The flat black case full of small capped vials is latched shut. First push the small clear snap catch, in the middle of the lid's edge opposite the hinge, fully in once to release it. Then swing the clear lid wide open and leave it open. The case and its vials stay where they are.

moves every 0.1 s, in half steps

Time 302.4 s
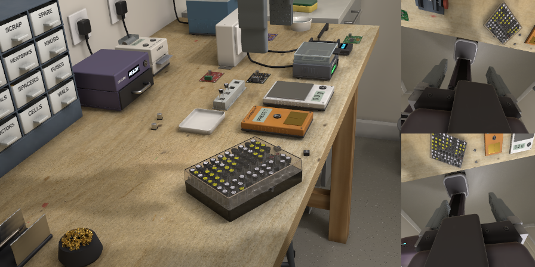C528 R550552456501600499540500592094e586442429 L518549401500600500541500591094e546446357

R502498499 L502498499500500500460
L507510508501504502460
L514528522503508503460
L520552538505514506480
L526572554507520508500
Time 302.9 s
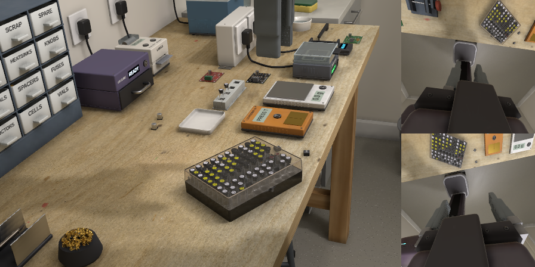C528 R550552456501600499540500592094e586442429 L520557408497600503547499588034e546449362

L528584563508524509500
L527588561508524509500
L524592558508524509500
R502498496 L522594553511522509500
L518596548511524509500
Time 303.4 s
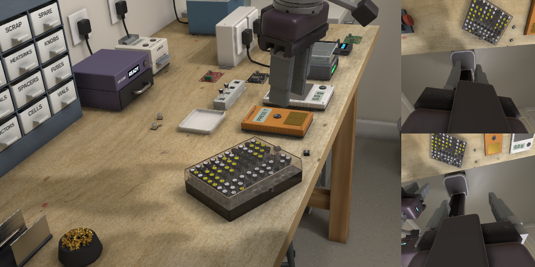C528 R550552457501600499540500592094e586442429 L526582424490599510565499576034e545464382

L514600544511524509500
L509598537509522508500
L504590529509520508500
L500576521507518508500
L498556513505514506500
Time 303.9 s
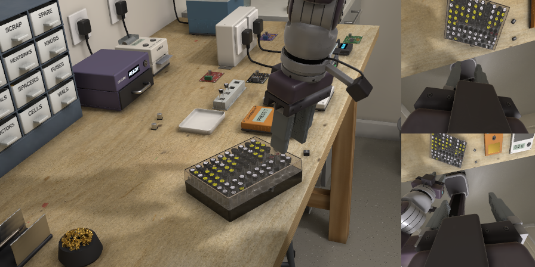C528 R550552457501600499540501592094e586442429 L527605432486597517578500563034e545485394

L497532505505508503500
L500512500
hold
hold
L499498498500500500500
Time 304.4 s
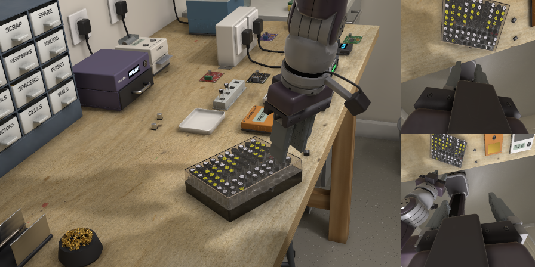C528 R550552457501600499540501592094e586442429 L527608433485597519579500561034e545490393

hold
R500500497 L500500497
R500510494e500512500 L502508496e500510503
R502526496e502528499 L502526496e500526503
R500540497e500542500 L503542497e501544502
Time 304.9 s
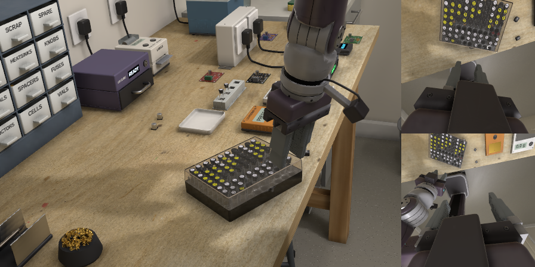C528 R550556456501600499540501592094e586445429 L527613433485597519579500561034e544492394

R500548497e497546503 L502550499e500550500
R500550497e495546504 L500550497e500552500
R502542496e500544500 L500542497e499544498
R502528496e508538493 L500526497e500530497
L502510496
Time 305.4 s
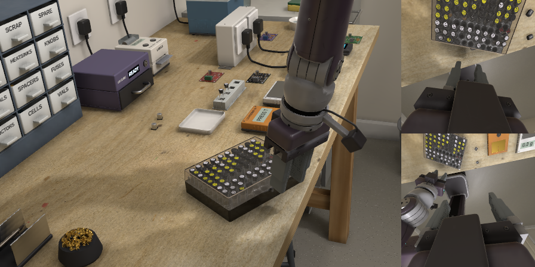C528 R550567456501600499540501592094e586456429 L527623433485597519579500561034e544504394

hold
L502498499
hold
hold
L495506507495500497484
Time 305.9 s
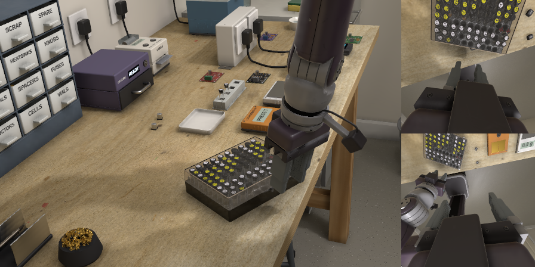C528 R550567457501600499540501592094e586457429 L527623433485597519579500561033e545504394

L492512512489500494500
L493518514487498491493
L492516518485498489500
L490516516485500486500
L489512515485500486500
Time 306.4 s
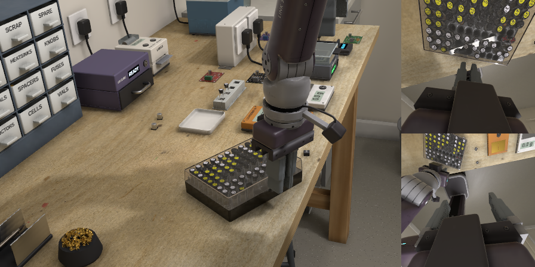C528 R550567457501600499540501592094e586457429 L525628437496600505579500562012e540510401

L489508515488500489500
L492508512492500494500
L497512505
L498512501
L500508497
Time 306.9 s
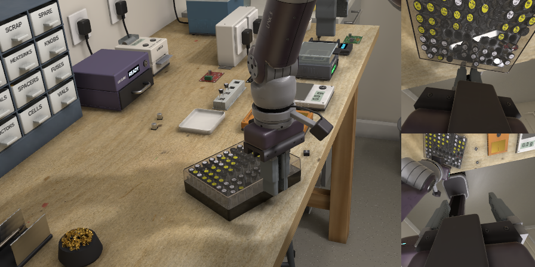C528 R550567456501600499540501592094e586457429 L523631440500600500579500562012e537517402

L500502497
hold
L500502497500500500488
hold
hold
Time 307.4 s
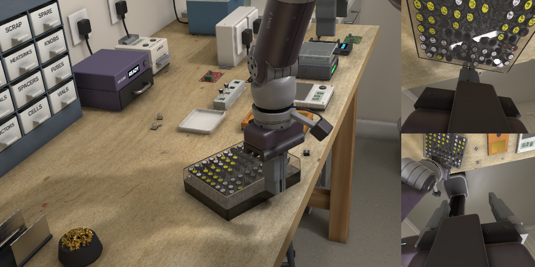C528 R550567456501600499540501592094e586457429 L523631440500600500579500562003e537517402

hold
L502502496499500498500
L502500496493500492500
L503498495487500488500
L503496495483500486500
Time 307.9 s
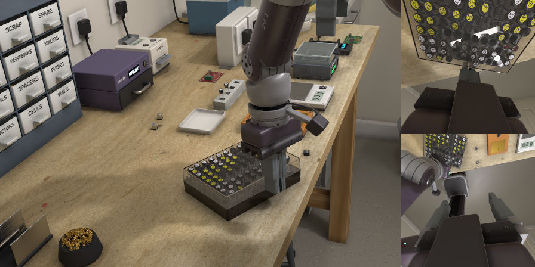C528 R550567457501600499540501592094e586457429 L523631440504600495579500561003e537519402

L503496495483500486500
L502496493485500489500
L502494493
L502490493
L503490495497498497500
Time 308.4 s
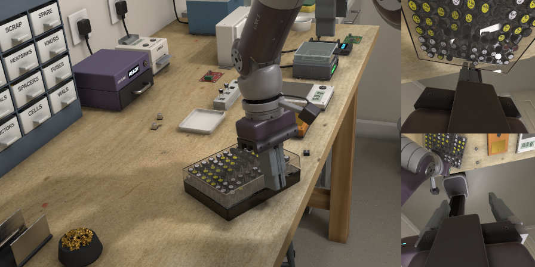C528 R550567457501600499540501592094e586457429 L523629440510599487579500561003e535522402

L502492496
hold
L502496496500500500500
hold
hold
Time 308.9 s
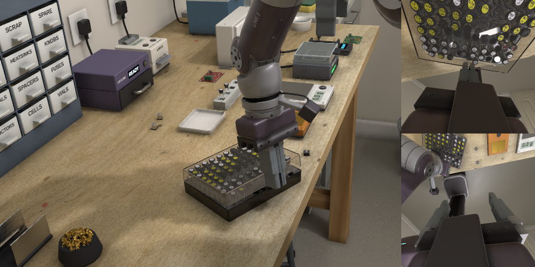C528 R550567456501600499540501592094e586457429 L524628439511599487579500562003e535521402

L502498499
hold
L502500499
L500504497500500500511
L500506497
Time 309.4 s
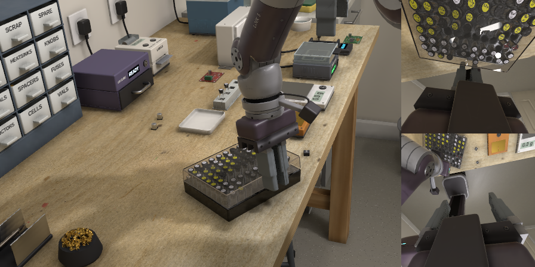C528 R550567456501600499540501592094e586457429 L524629439510599487579500562014e535522402

L500504497501500502500
L505494490505508509500
L509488479510520518511
L509480477512538529500
L504474480513556539500
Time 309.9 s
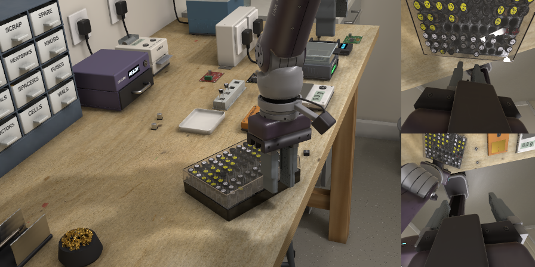C528 R550567456501600499540501592094e586457429 L524627436492600494589510546025e540514402

L500472487511564543515
L496476493510562542500
L493482498508558540500
Re500498500 L493486498510558539510e537498479
L487490500510560542500
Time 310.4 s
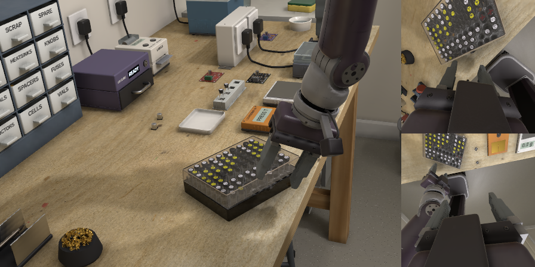C528 R550567457501600499540501592094e586457429 L523622435459590516591542497050e551506400

L483494502511566546500
L481498506513570549500
L479508510515574551500
L479516513515574548500
Re500498500 L482522513513560539500e470570478
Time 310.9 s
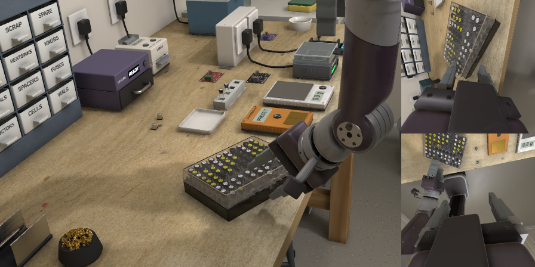C528 R550567456501600499540501592094e586457429 L518624438448564556549576458050e551517393

Re500498500 L485518510509540529500e475558474
L490510504506520516500
hold
hold
hold
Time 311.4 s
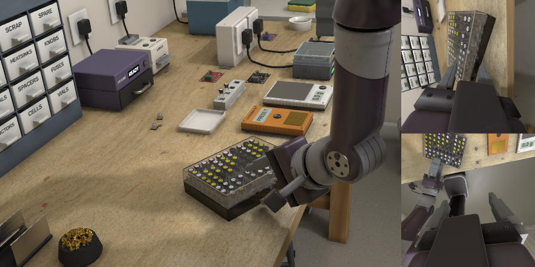C528 R550567456501600499540501592094e586457429 L516626439450557565535582455050e548525390

hold
hold
L499496496
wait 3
L495500504
L489500509500498500500
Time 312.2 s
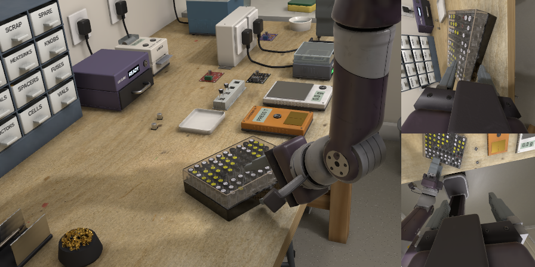C528 R550567456501600499540501592094e586457429 L515626439450557565535582455050e548525390

L489498509e500504494
Re505504496 L494496505500498500500e502502490
Re503500497 L497494503e502500490
L497490503e502496493
Re500498500 L497490503e502496493
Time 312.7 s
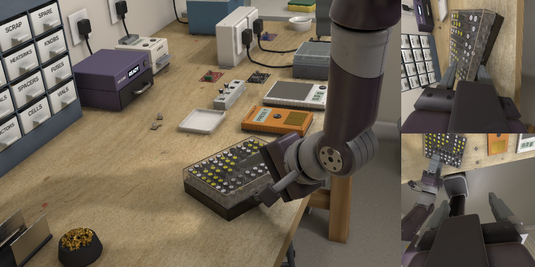C528 R550567456501600499540501592094e586457428 L513625441449558564536582455050e548525388

L497488503e502494493
L497482503e502488493
L498480501e502486490
L495474504e502484487
L492470507e501480489
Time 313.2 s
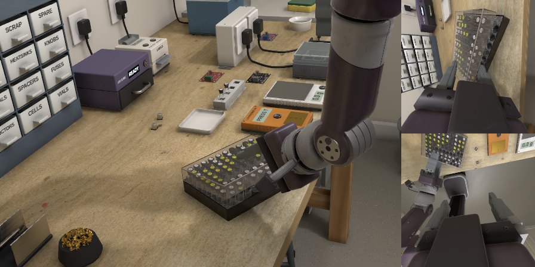C528 R550567457501600499540501592094e586457429 L512621443449558564536582455050e548522385

L491466511e498476489
L491468511e498478491
L492480507e499486496
L498492501e500494500
Le500500500
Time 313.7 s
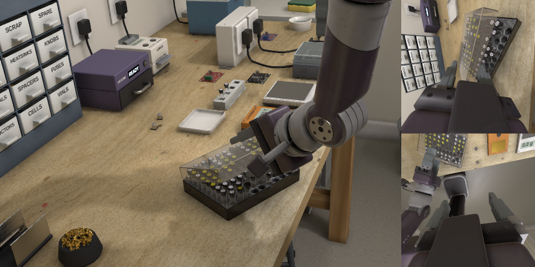C528 R550567456501600499540501592094e586456429 L510615445449558564536582455050e548518384

hold
L500496500500500500494
L492486507493500495500
L483476517487500491494
L477468528483500486500
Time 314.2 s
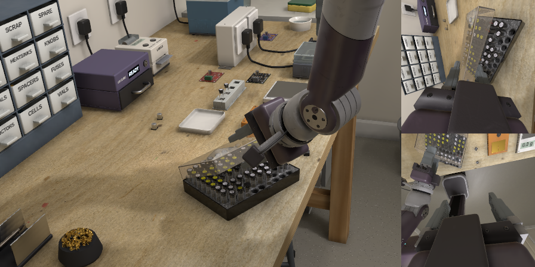C528 R550567456501600499540501592094e586456429 L509613447451562561539578451038e547514384

L475466529480500483500
Re500502500 L484476519487500488500e490478498
Re500504500 L495490507e503506482
Re500502497 Le511520472
Re500500500 Le511522472
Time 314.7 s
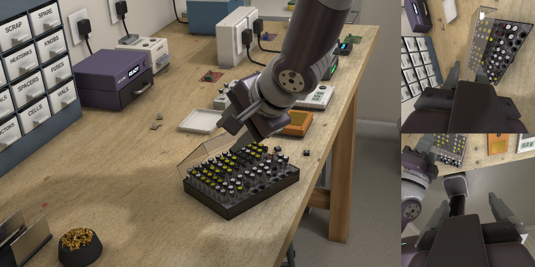C528 R550567457501600499540501592094e586457429 L505608452457572555545570444038e545511381

Re497500500 Le510522475
Re498500501 Le510522475
L495496504496500498497e502510493
L484486519489500494500
L477478528484500487500
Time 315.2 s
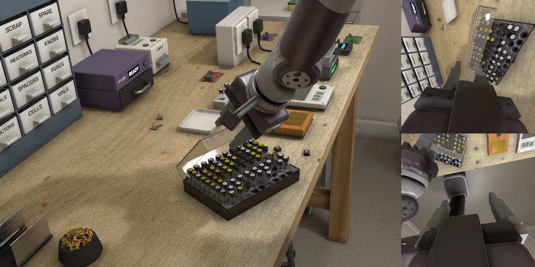C528 R550567456501600499540500592094e586456429 L504607453458574552546567442035e545513380

L475480529485500486500
L480486523488500489500
L483488520491500492500
R502498496 L484488519492500494500
L481488521493500495500
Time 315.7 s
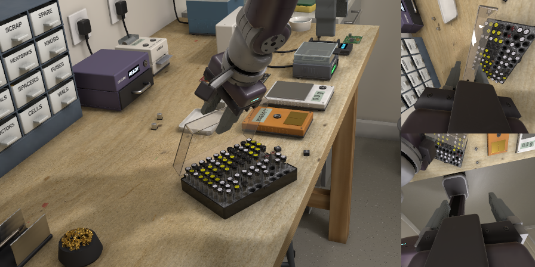C528 R550567456501600499540500592094e586456429 L499605460466584543552555435035e536503394

L481488521493500495500
L478490524492498494500
L478494527491500492500
L481496527489502491500
L478498532493502492500
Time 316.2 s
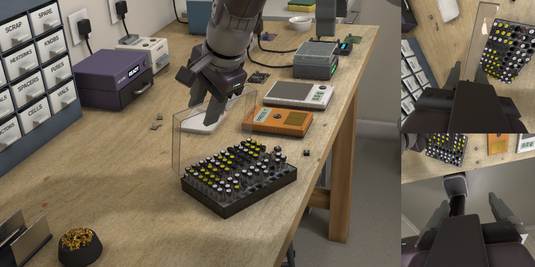C528 R550567456501600499540500592094e586456429 L493604466472589535556545430035e532508398

L470502542
L466508543503500503500
L467512539
L472516532505500503500
L477518528505500503500
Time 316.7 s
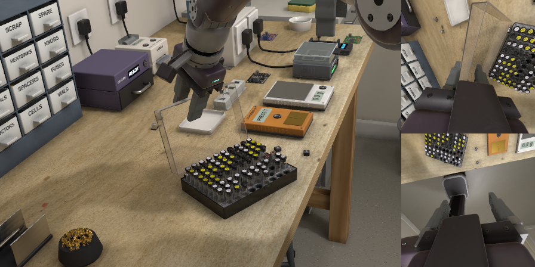C528 R550567457501600499540501592094e586456429 L485607477472590535556544430035e529525400

L478520524
L483520520503500503500
L489514512
Re503506497 Le502538496
Re497498503 Le502506499
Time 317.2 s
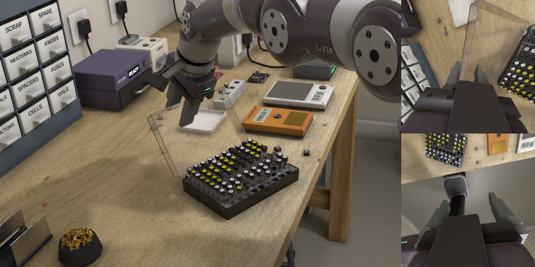C528 R550567457501600499540501592094e587458428 L482612481471589536555546430035e529546400

Re489490509 Le502498499
Re489490509 Le500502497
hold
hold
hold
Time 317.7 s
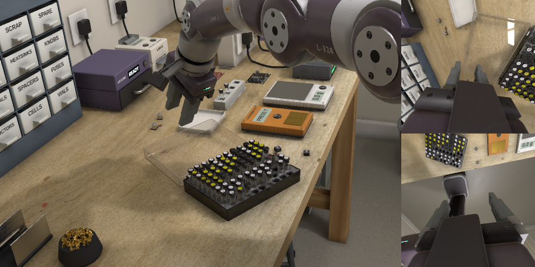C528 R550567457501600499540501592094e587458428 L482611481471589536555547431035e529546400

hold
hold
L503492495500500500520
L506484492500500500540
L508472488500500500527
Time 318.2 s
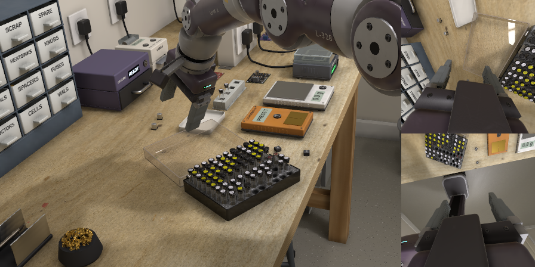C528 R550567457501600499540501592094e587458428 L482609481471589536555546431080e529541400

L513462484500500500519
L516446478
L520432475
L525424468
L531420460
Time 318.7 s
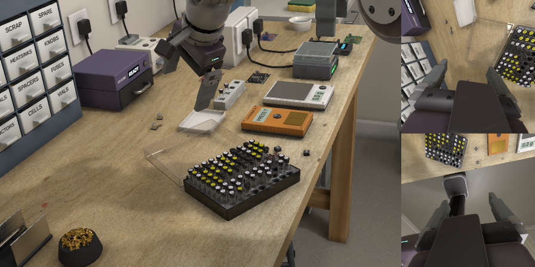C528 R550567457501600499540501592094e587458428 L487594475471588537555547431094e531515398

L539428448
L546440440
L544458441
L538474449
L524488469
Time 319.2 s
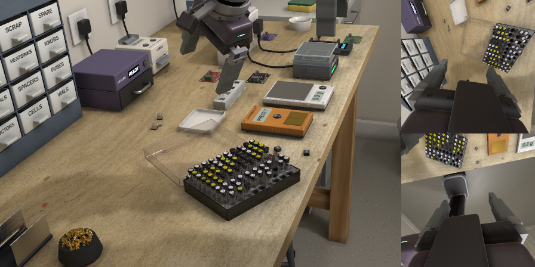C528 R550567456501600499540501592094e587458428 L497582462471588537555547431094e537491390

hold
L502500496
hold
hold
hold
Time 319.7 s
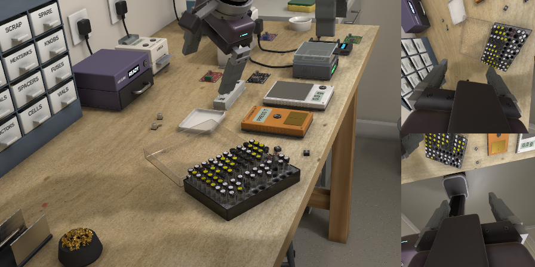C528 R550567457501600499540501592094e587458428 L497582462471589536555546431094e538490389

hold
hold
hold
L503498497
hold
hold
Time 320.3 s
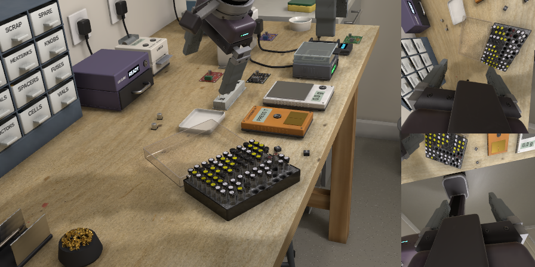C528 R550567457501600499540501592094e587458428 L498582462471589536555546431094e538490389

hold
hold
L500498497
hold
hold
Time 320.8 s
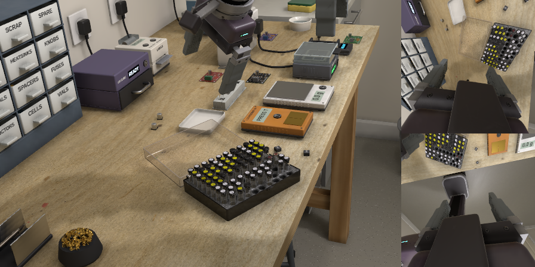C528 R550567457501600499540501592094e587458428 L498582462471589536555546431094e538490389

hold
hold
hold
hold
hold
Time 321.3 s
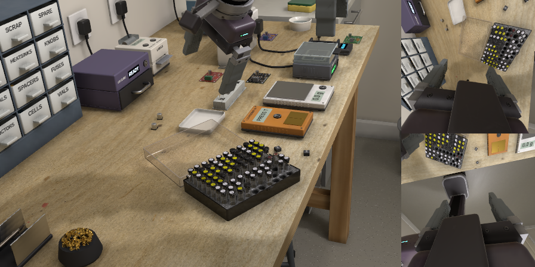C528 R550567457501600499540501592094e587458428 L498582462471589536555546431094e538490389

done
